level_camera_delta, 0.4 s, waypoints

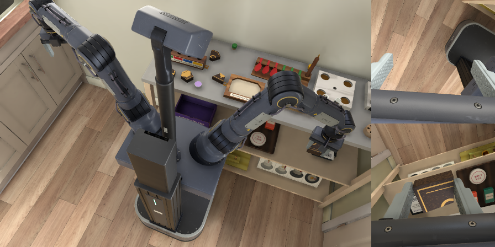R 562 1046 499, 1 100 -1, -84 1 54, 55. L -497 845 848, 0 100 0, 100 0 3, 110. Base. Camera 2045, 1 86 51, 100 -1 0

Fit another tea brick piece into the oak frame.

R500499501500500500494 L499501501500500500500 B500462501
